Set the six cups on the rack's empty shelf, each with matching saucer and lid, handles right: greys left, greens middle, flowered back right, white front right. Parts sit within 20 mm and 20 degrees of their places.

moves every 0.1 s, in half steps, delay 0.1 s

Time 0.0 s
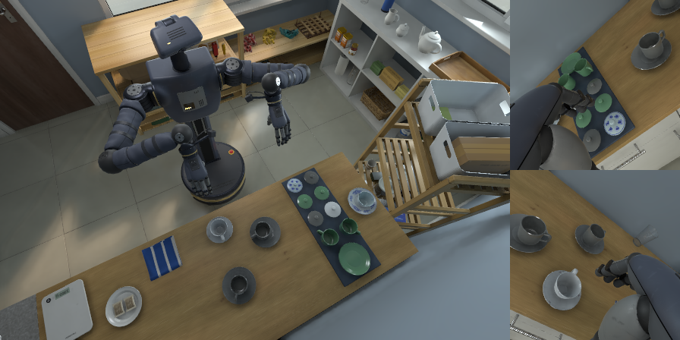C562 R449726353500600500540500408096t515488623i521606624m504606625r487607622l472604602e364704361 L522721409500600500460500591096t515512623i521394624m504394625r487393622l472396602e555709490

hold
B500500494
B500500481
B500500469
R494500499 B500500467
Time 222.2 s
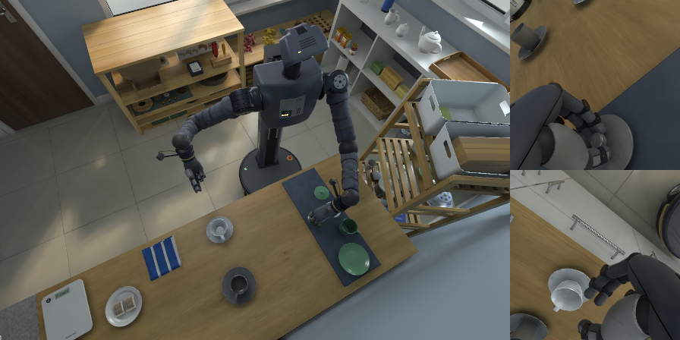C562 R437749353541532415486595529024t515528624i524567626m506566626r490541566l478539559e420758448 L577791335500600499592500540012t515467625i521440626m504441626r487447622l472444609e619760416

Lm500504498
Lm500505498
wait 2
L500484500
L500462500502498499500
L509440506502492499500
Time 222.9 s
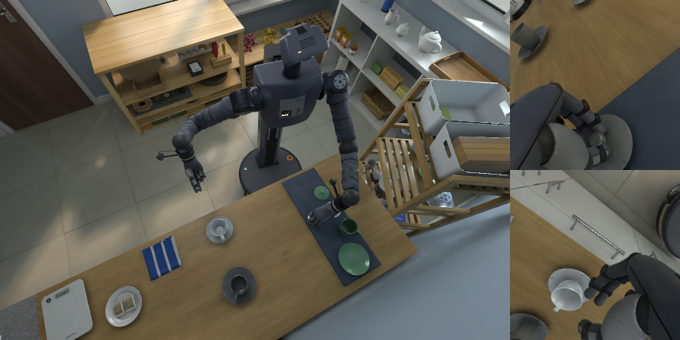C562 R437749352541532415486595529024t515528624i524567626m506566626r490541566l478539559e420758448 L577790335500600500592500540010t515466624i521440626m504440625r487447622l472445609e619760416

L523432519500484500500e545482508
L543444535500474500500e562494528
L559462546500466500500
L567478550501464502500
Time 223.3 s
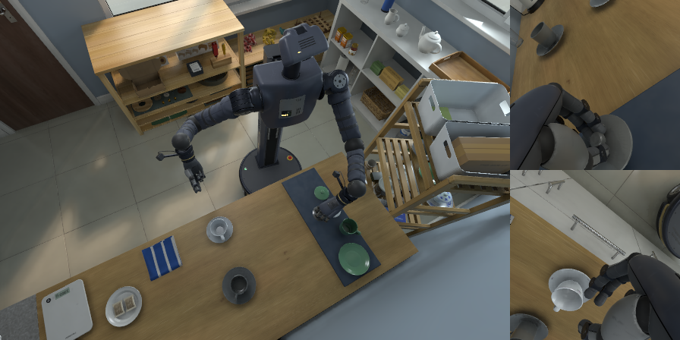C562 R437749352541532415486595529024t515528624i524567626m506566626r490541566l478539559e420758448 L582777339500600500586500551010t515466624i521440626m504440625r487447622l472445609e628758418

L569484551501464502500
L569486554502464499500
L570486556502464499500
L571486555500464500500
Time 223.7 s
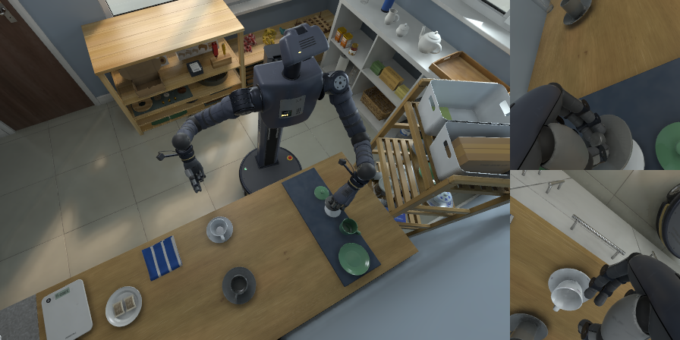C562 R437749352541532415486595529024t515528624i524567626m506566626r490541566l478539559e420758448 L599772352500600500566500575010t515466624i521440626m504440625r487447622l472445609e642763435

L570486553500464500500
L570486553502464499500
L570488553502464499500
L570488553500464500500
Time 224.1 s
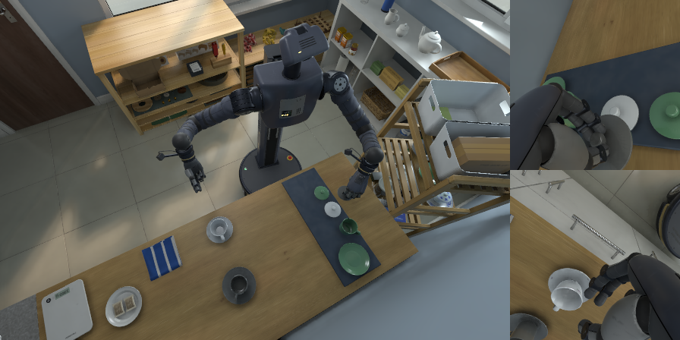C562 R437749352541532415486595529024t515528624i524567626m506566626r490541566l478539559e420758448 L613769363500600500545500589010t515466624i521440626m504440625r487447622l472445609e648763446

L570486553500464500500e524496565
L570486553502464499500e522494562
L570486553502464499500e522490562
L570486553502464499500
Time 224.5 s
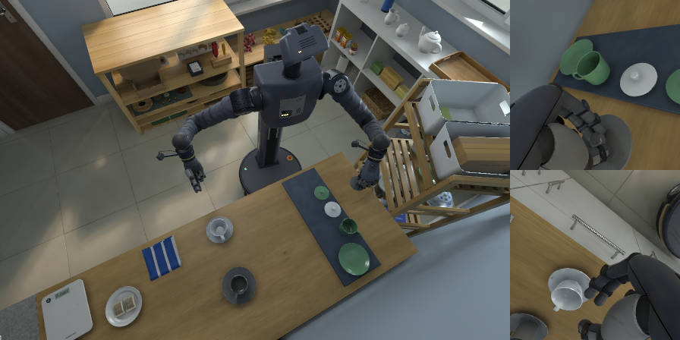C562 R437749352541532415486595529024t515528624i524567626m506566626r490541566l478539559e420758448 L629766375500600500518500598010t515466624i521440626m504440625r487447622l472445609e654762461

L569486554500464500500
L570486556500464500500
L568486552502466499500
L554488542502472499500
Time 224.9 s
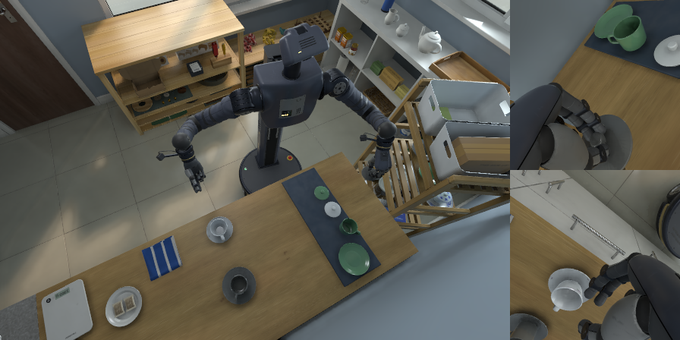C562 R437749352541532415486595529024t515528624i524567626m506566626r490541566l478539559e420758448 L645763387500600500490500600010t515466624i521440626m504440625r487447622l472445609e658759476

L538492528502480499500
L520496513502490499500t501486496i500510497
hold
hold
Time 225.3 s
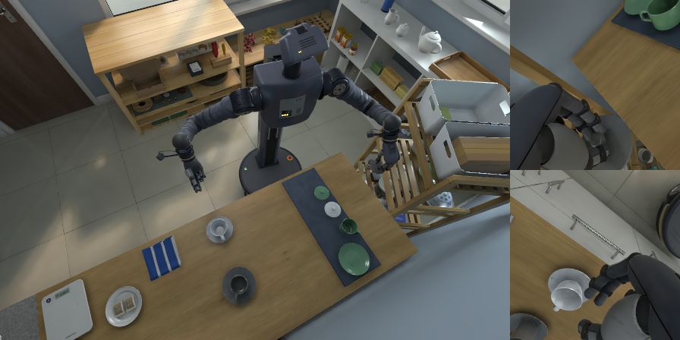C562 R437749353541532415486595529024t515528624i524567626m506566626r490541566l478539559e420758448 L654761394500600500475500597010t515466624i521440626m504440625r487447622l472445609e659758483

L500500500500500500500
hold
hold
B500500496
B500500490
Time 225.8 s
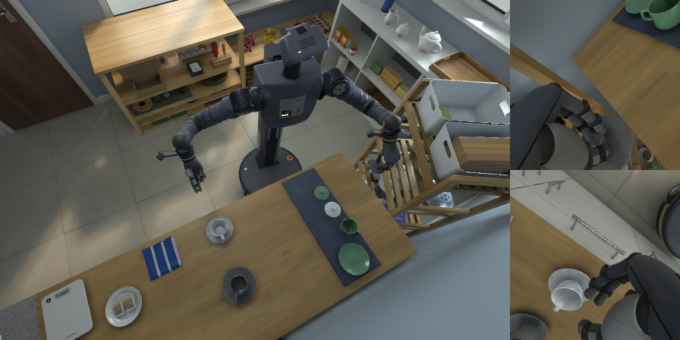C562 R437749352541532415486595529024t515528624i524567626m506566626r490541566l478539559e420758448 L654761394500600500475500597010t515466625i522441626m504440625r487447622l472445609e659758483

B500500483
B500500476
R498500501 L497498499 B500500469
B500500463
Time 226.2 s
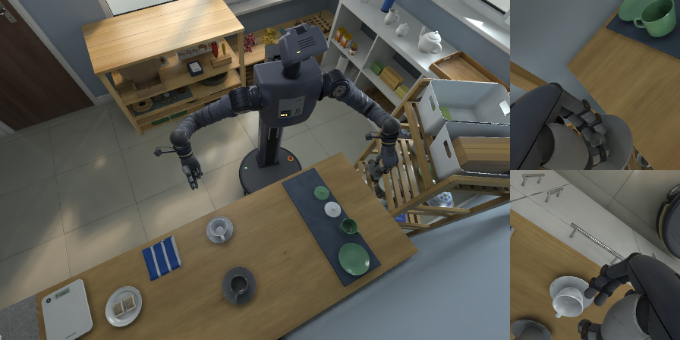C562 R432749357536532413487595530024t515528624i524567626m506566626r490541566l478539559e419758453 L650762388500600500479500598010t515466625i522441626m504440625r487447622l472445609e659758477

R498500501 B500500457
B500500451
R498500501 B500500445
L499498498 B500500441
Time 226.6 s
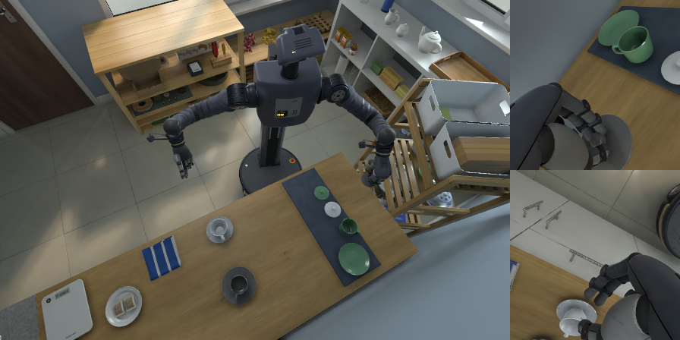C562 R417749372525532409491595531024t515528624i524567626m506566626r490541566l478539559e417758469 L637761374500600500492500600010t515466625i522441626m504440625r487447622l472445609e658758460

B500500436
R499500503 B500500432
B500500428
B500500425
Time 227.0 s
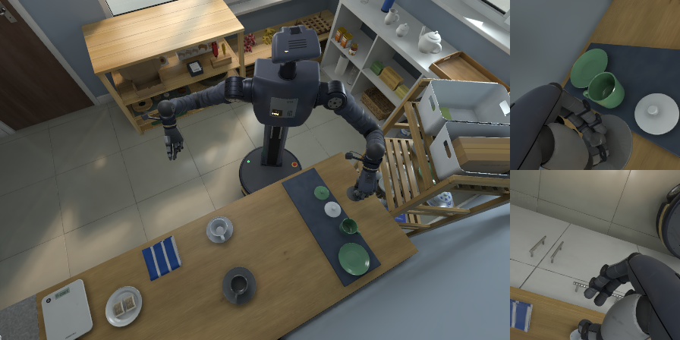C562 R399749397506532406498595532024t515528624i524567626m506566626r490541566l478539559e418758492 L615761355500600500512500599010t515466625i522441626m504440625r487447622l472445609e653758436

L498500501 B500500423
Lt503486495 B500500421
B500500419
B500500417
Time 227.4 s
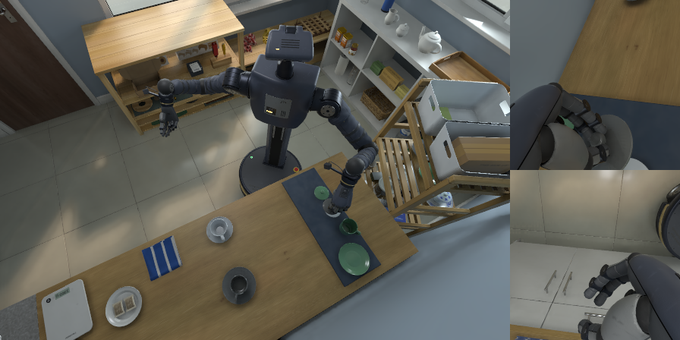C562 R384749431484532407505595532024t515528624i524567626m506566626r490541566l478539559e426758519 L585761339500600500535500594010t515466625i522441626m504440625r487447622l472445609e640758409

B500500417
B500500418
B500500419
B500500420
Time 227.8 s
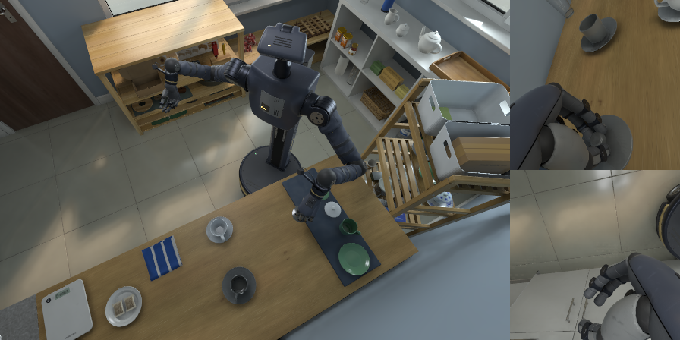C562 R378749471461532414513595530024t515528624i524567626m506566626r490541566l478539559e441758545 L549761331500600500558500582010t516466624i522441626m504440625r487447622l472445609e620758384

B500500422
B500500424
B500500428
R500500500 Lt501487496i498510496m501506497 B500500432
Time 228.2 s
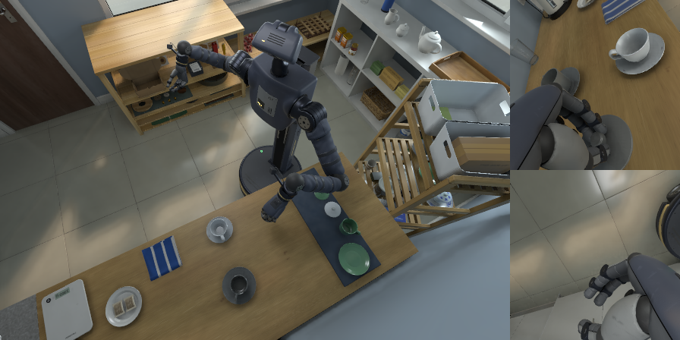C562 R382749509441532426520595525024t515528624i524567626m506566626r490541566l478539559e460758566 L514761332501600500576500565010t516466624i522441626m504440625r487447622l472445609e596758366

B500500436
L502500499 B500500440
B500500446
B500500452
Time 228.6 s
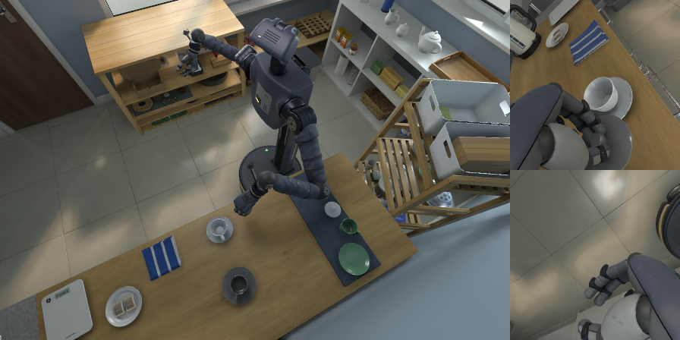C562 R393749542426532441525595520024t515528624i524567626m506566626r490541566l478539559e484758581 L482761340501600500588500547010t516466625i521441625m504441625r487447622l472445609e568758355

R499500498 B500500457
L502498499 B500500463
B500500469
B500500476
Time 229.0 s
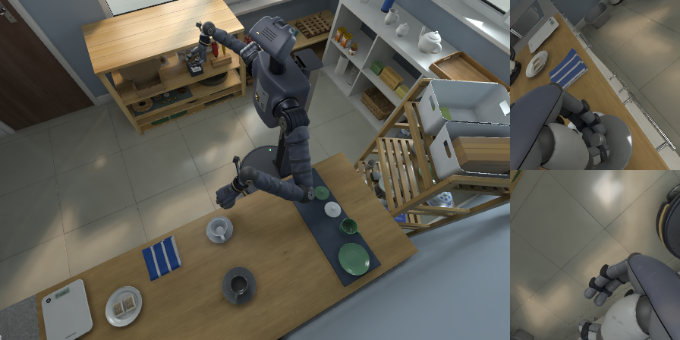C562 R403749559419532451527595517024t515528624i524567626m506566626r490541566l478539559e497758586 L466761348500600500594500535010t516466625i521441625m504441625r487447622l472445609e553758352

L502500499 B500500483
R500498496 B500500490
L502500499
R500500500 B503500500
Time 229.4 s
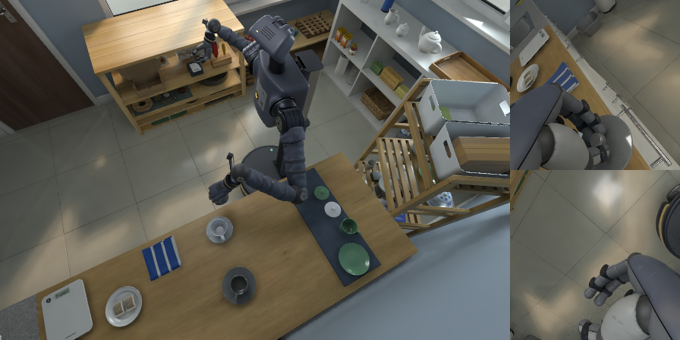C562 R407749565417532454528595516024t515528624i524567626m506566626r490541566l478539559e501758587 L460761351500600500595500531010t516466625i521441625m504441625r487447622l472445609e549758351

B508500501
B514500500
B520500500
Lt500486496m500504499 B525500500
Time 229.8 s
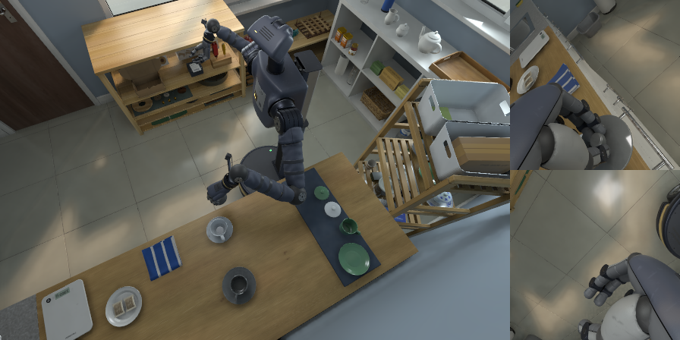C562 R404749564417532454528595516024t515528624i524567626m506566626r490541566l478539559e498758586 L458761350500600500595500531010t516466625i521441625m504441625r487447622l472445609e546758350

B529500500
R499500498 B534500500
B539500500
B544500500
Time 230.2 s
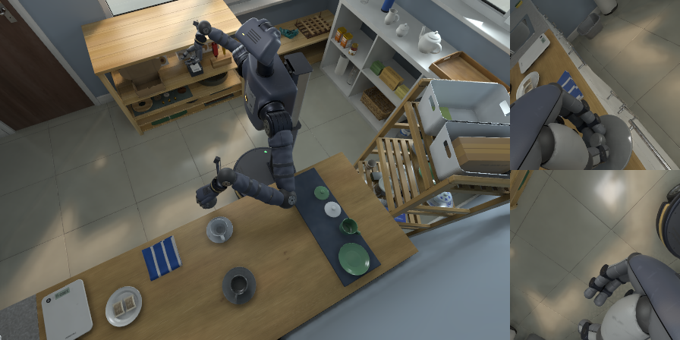C562 R392749559417532454528595516024t515528624i524567626m506566626r490541566l478539559e486758582 L446761345500600500595500531010t514466625i521441625m504440626r487447622l472445609e534758346

Li500509497m501505497 B548500500
B552500500
B556500500
B559500500
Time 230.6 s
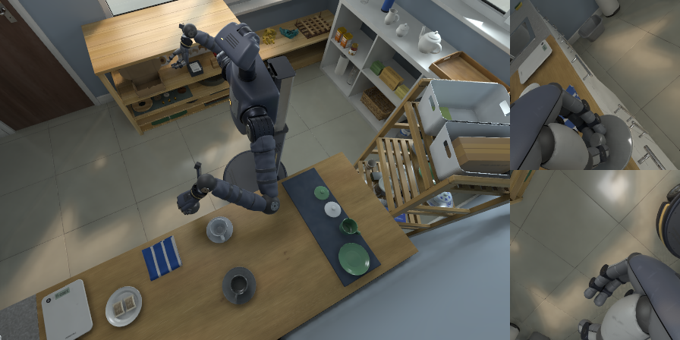C562 R369749551417532454528595516024t515528624i524567626m506566626r490541566l478539559e460758572 L423761337500600500595500531010t514466625i521441625m504440625r487447622l472445609e508758336

B562500500
B565500500
B567500500
B569500500
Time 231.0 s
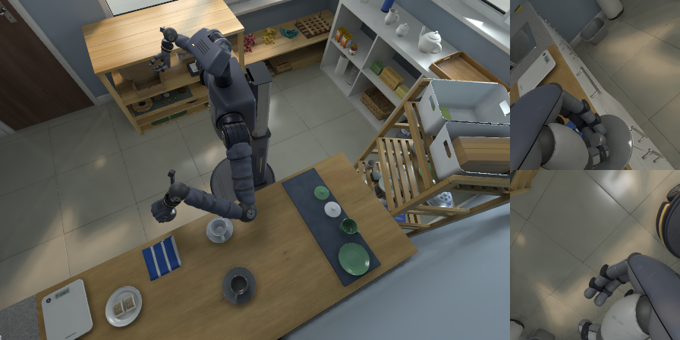C562 R346749542417532454528595516024t515528624i524567626m506566626r490541566l478539559e440758565 L400761328500600500595500531010t514466625i521441625m504440625r487447622l472445609e488758329

B570500500
B571500500
B572500500
Lt502486495 B573500500
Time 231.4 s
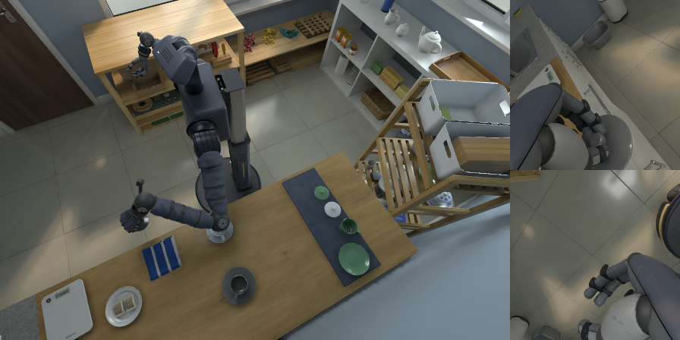C562 R316749532417532454528595516024t515528624i524567626m506566626r490541566l478539559e411758554 L370761318500600500595500531010t514466625i521441625m504440625r487447622l472445609e459758318

B573500500
B572500500
B570500500
B569500500
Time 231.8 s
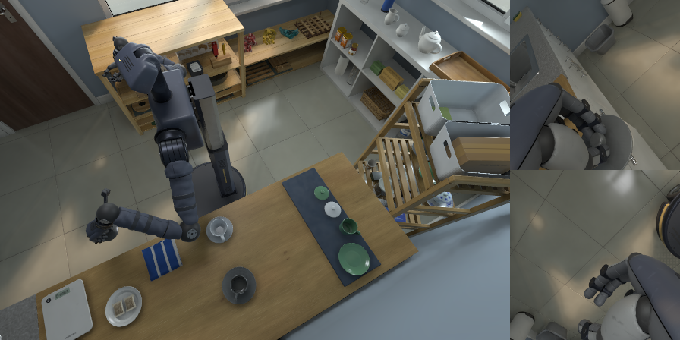C562 R286749520417532454528595516024t515528624i524567626m506566626r490541566l478539559e380758543 L339762306500600500595500531010t515466624i521441625m504440625r487447622l472445609e429758307

B568500500
B566500500
B563500500
B560500500
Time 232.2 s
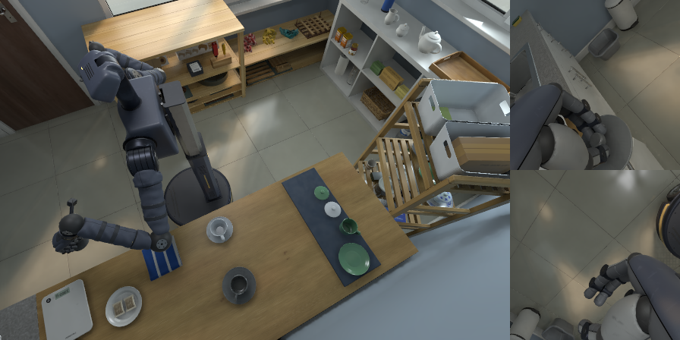C562 R254749509417532454528595516024t515528624i524567626m506566626r490541566l478539559e345758530 L308762295501600500595500531010t515466624i521441625m504440625r487447622l472445609e394758294

B556500500
B553500500
B549500500
B545500500
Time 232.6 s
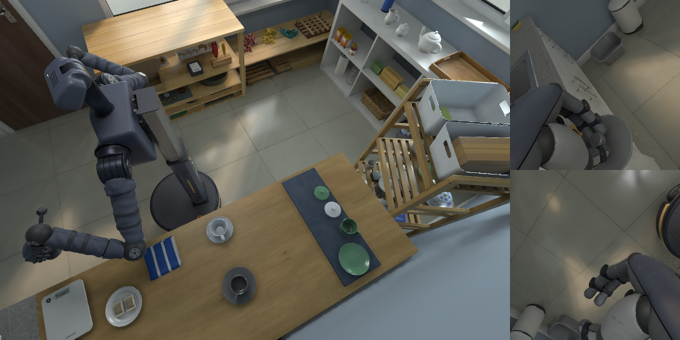C562 R233749501417532454528595516024t515528624i524567626m506566626r490541566l478539559e328758524 L287761287500600500595500531010t515466624i521441625m504440625r487447622l472445609e376758288

B541500500
B536500500
B531500500
B526500500
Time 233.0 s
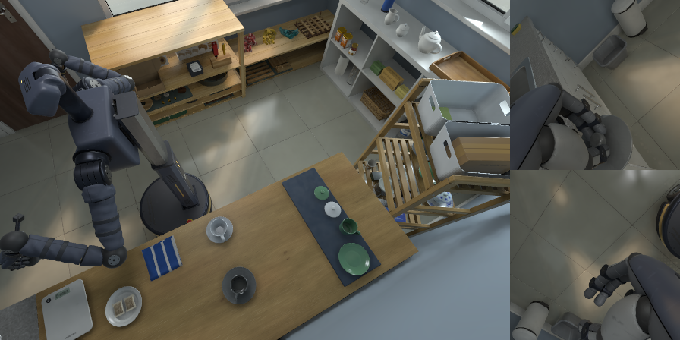C562 R216749495417533454528595516024t515528624i524567626m506566626r490541566l478539559e310758518 L269762281501600500595499531010t515466624i521441625m504440625r487447622l472445609e359758281

B521500500
Lt503486496m500505498 B516500500
B510500500
B505500500
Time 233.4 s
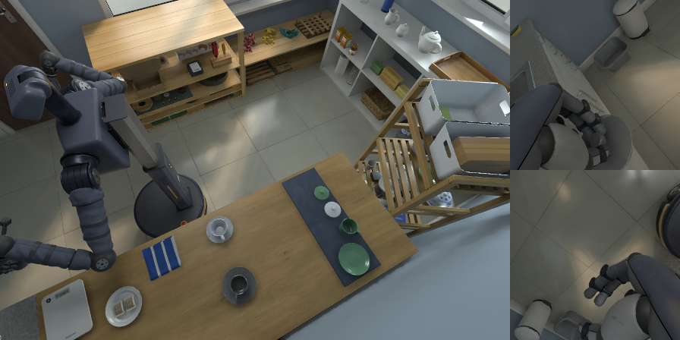C562 R206749491417533454528595516024t515528624i524567626m506566626r490541566l478539559e301758514 L260762278501600500595499531010t515466624i521441625m504440625r487447622l472445609e350758278

B501500503
B500500509
B500500517
B500501524
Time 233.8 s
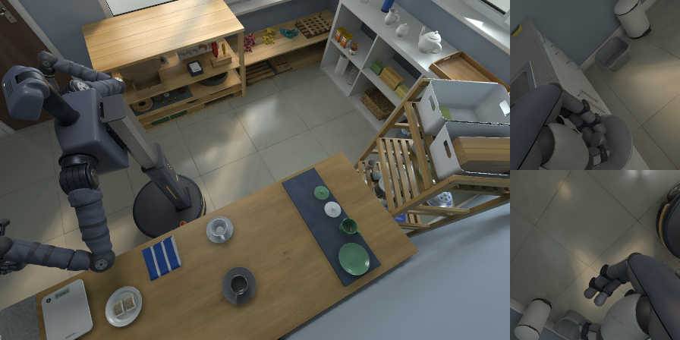C562 R205749490418532454528595516024t515528624i524567626m506566626r490541566l478539559e299758514 L261761277500600500595500532010t516466625i521441625m504441625r487447622l472445609e350758278

R498500497 L501500497 B500501531
B500501539
B500501546
B500501551
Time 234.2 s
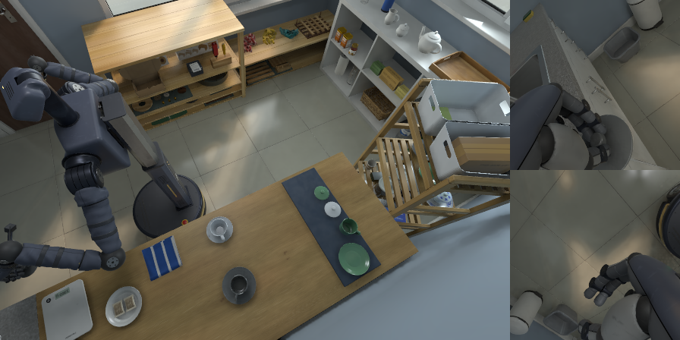C562 R195749475423532445526595519024t515528624i524567626m506566626r490541566l478539559e284758508 L275761269500600500591500542010t516466625i521441625m504441625r487447622l472445609e366758281

R499500498 L502500499 B500501556
B500501562
B500501567
B499501571
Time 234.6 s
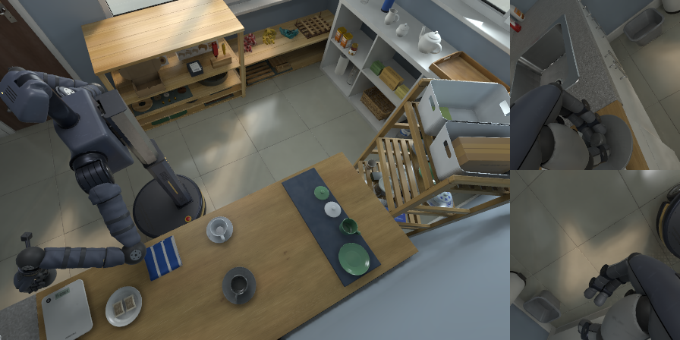C562 R185749452433532433523595523024t515528624i524567626m506566626r490541566l478539559e270758500 L297761261500600500583500556010t516466625i521441625m504441625r487447622l472445609e382758287

Lt501486496 B499501574
B500501578
L503500501500498500500 B500501580
R499500498 B500501581
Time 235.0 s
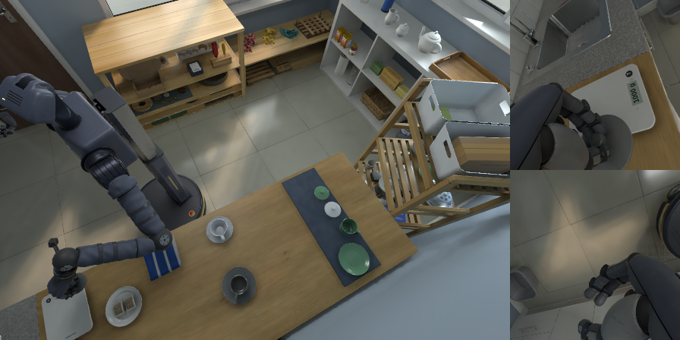C562 R177749412452532418516595528024t515528624i524567626m506566626r490541566l478539559e244758478 L334761257500600500565500576010t516466625i521441625m504441625r487447622l472445609e413758306

B500501581
B499501581
B499501580
B499501580
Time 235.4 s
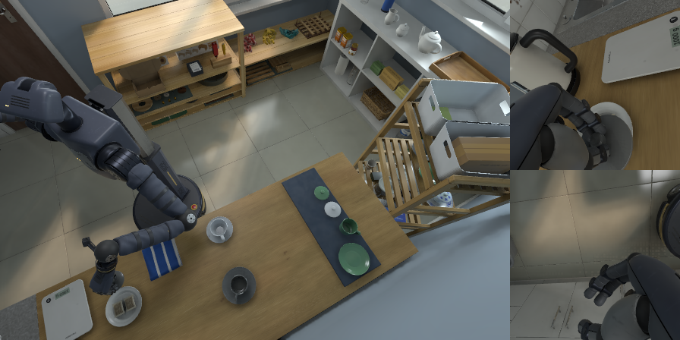C562 R180749373474532409509595531024t515528624i524567626m506566626r490541566l478539559e227758453 L370762261500600500544500590010t515466625i521441625m504441625r487447622l472445609e434758329

B500501577
B500501574
B499501570
L497498499 B499501566
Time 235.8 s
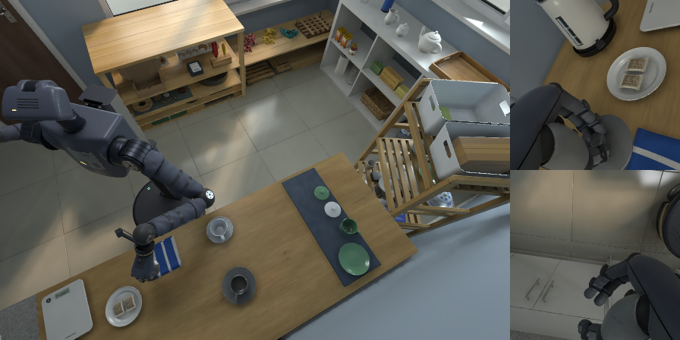C562 R189749341494532406502595532024t515528624i524567626m506566626r490541566l478539559e220758433 L399762272500600500524500597010t515466625i521441625m504441625r487447622l472445609e446758348

L498498501 B499501562
B499501556
B499501550
R499500503 B500501544
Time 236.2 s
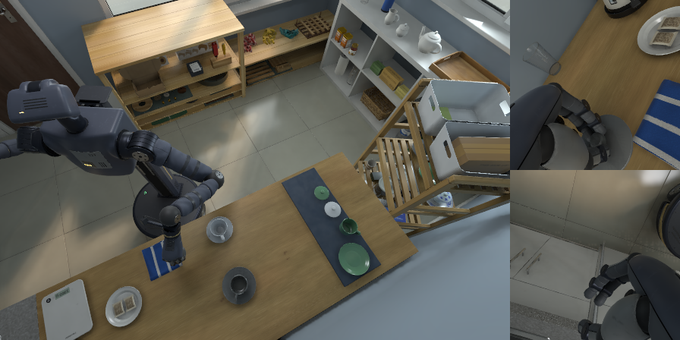C562 R203749315512532406496595532024t515528624i524567626m506566626r490541566l478539559e216758411 L422761287500600500505500600010t515466625i521441625m504441625r487447622l472445609e454758370

B500501537
B499501529
R498500501 L497498499500502500500 B499501522
L497498499 B499501516
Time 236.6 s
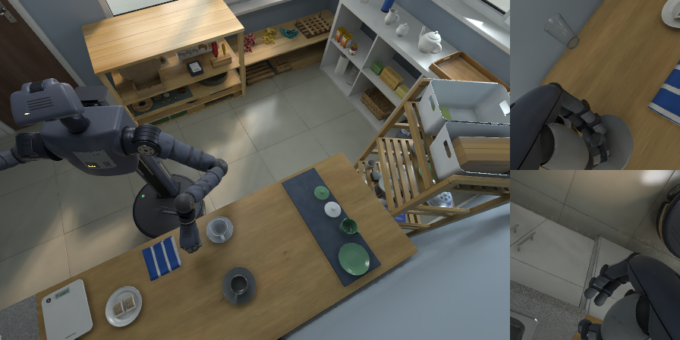C562 R214749300523532408492595531024t515528624i524567626m506566626r490541566l478539559e216758397 L435762298500600500493500600010t515466625i521441625m504441625r487447622l472445609e457758384

R497500502 B499501508
R498500501 L499500498
hold
hold
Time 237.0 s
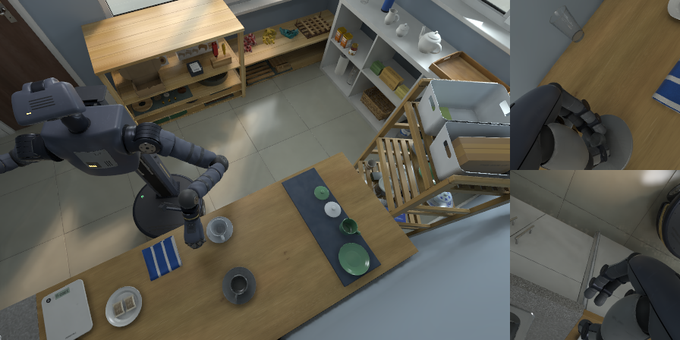C562 R217749297526532409491595531024t515528624i524567626m506566626r490541566l478539559e216758394 L437761301500600500491500600010t515466625i521441625m504441625r487447622l472445609e457758388

L503500498 B500500500
L518500484500492500500
L537500468500484500500
L561502450500474500500
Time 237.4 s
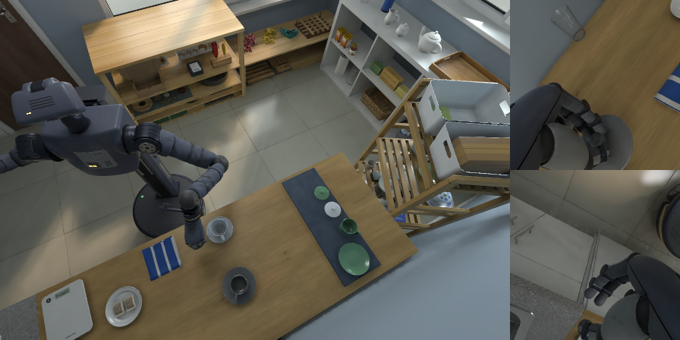C562 R217749297526532409491595531024t515528624i524567626m506566626r490541566l478539559e216758394 L439762300500600500489500599010t515466625i521441625m504441625r487447622l472445609e457757387

L578504435500466500500
L584502431500464500500
L587502432499464498500t500486496m500504499
L588502434497462499500
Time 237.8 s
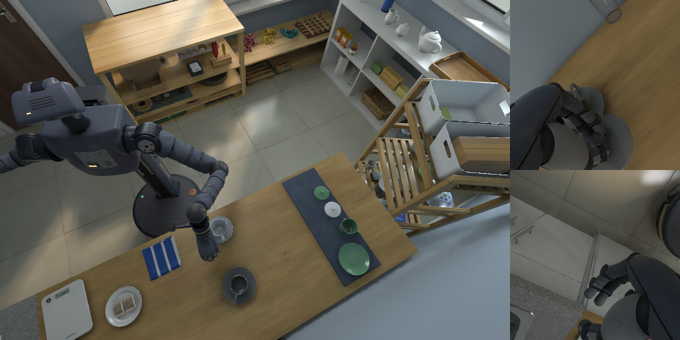C562 R217749297526532409491595531024t515528624i524567626m506566626r490541566l478539559e216758394 L455762287499600501466499594010t515466625i521441625m504441625r487447622l472445609e458755377

L587504435497460499500
L585504436499460498500
L586504437499462498500
L584502441499462498500
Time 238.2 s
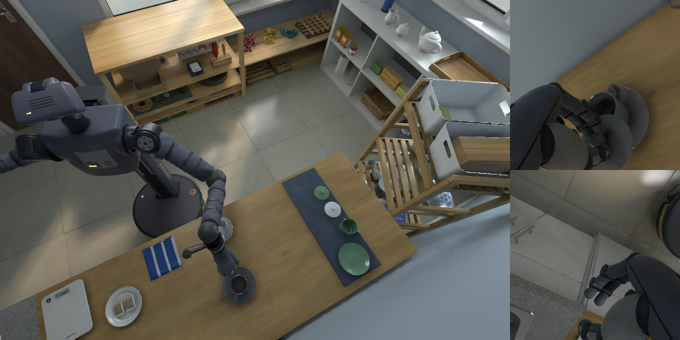C562 R217749297526532409491595531024t515528624i524567626m506566626r490541566l478539559e216758394 L477763271499600501437499578010t514466625i521441625m504440626r487447622l472445609e455750359

L575502446499464498500
L559502459499472498500
L541500472499480498500
L519500486499490498500
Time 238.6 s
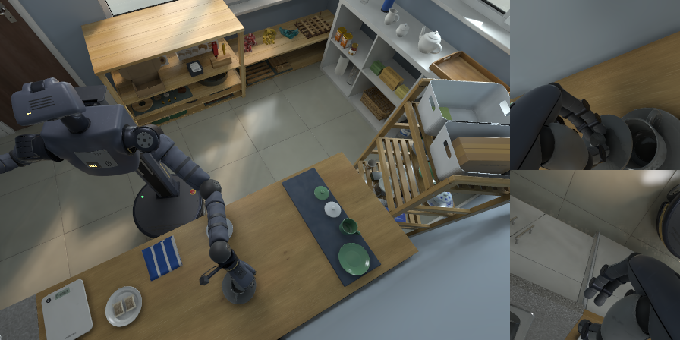C562 R217749297526532409491595531024t515528624i524567626m506566626r490541566l478539559e216758394 L492764260499600501421499561010t514466625i521441625m504440626r487447622l472445609e452743347

hold
L500500500t503486496m501505498
hold
hold
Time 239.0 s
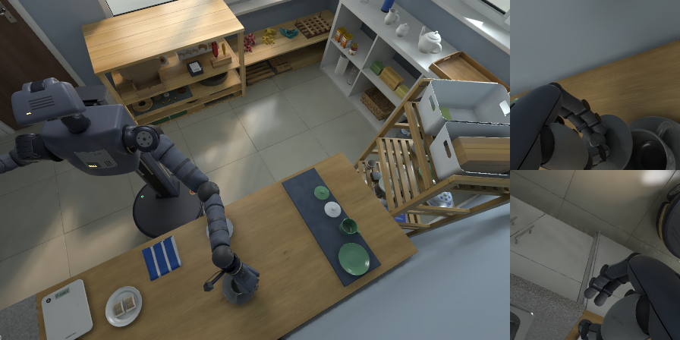C562 R217749297526532409491595531024t515528624i524567626m506566626r490541566l478539559e216758394 L493764259500600500419500559010t515466625i521441625m504440626r487447622l472445609e451743346

L489506497
L478516495499498498500
L468526494
L463532493
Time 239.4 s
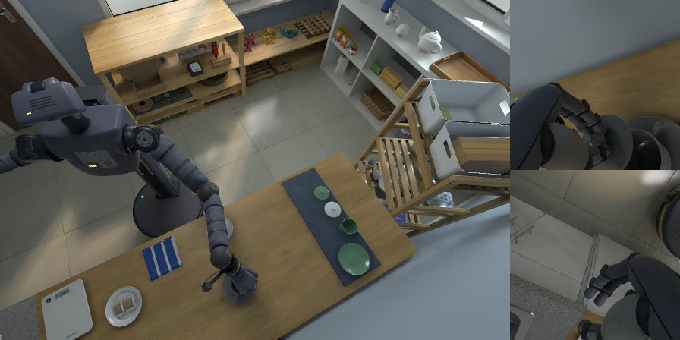C562 R217749297526532409491595531024t515528624i524567626m506566626r490541566l478539559e216758394 L491766259500600500419500558010t515466625i521441626m504440626r487447622l472445609e450744346

L474534495
L486532497
L494524499
L497514499
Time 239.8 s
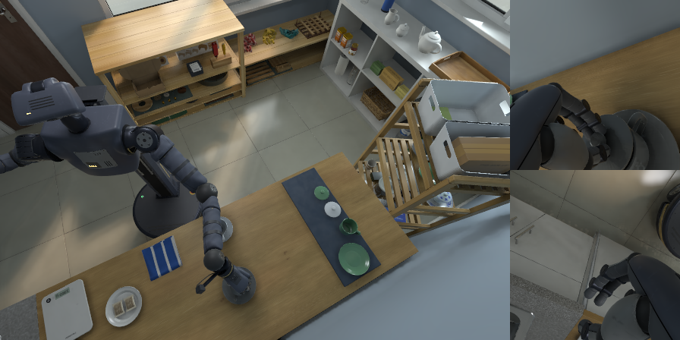C562 R217749297526532409491595531024t515528624i524567626m506566626r490541566l478539559e216758394 L485773257501600500419501558010t515466625i521441626m504440626r487447622l472445609e448749347

L500506500
hold
hold
hold
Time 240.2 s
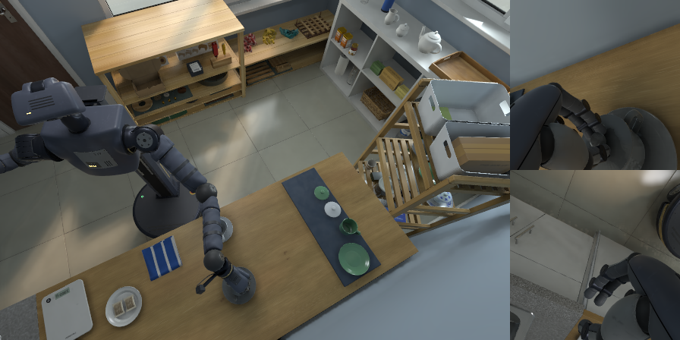C562 R217749297526532409491595531024t515528624i524567626m506566626r490541566l478539559e216758394 L485775257501600500419501558010t515466625i521441626m504440625r487447622l472445609e448749347

hold
Lt501489497i499507498m500504499
Lt500496499i500502499m500501499
Lt500501500i500499500m500499500r500499500l500499500
Lt500502500i500498500m500498500r500497500l500497500
Lt500503500i500497500m500497500r500496500l500496500
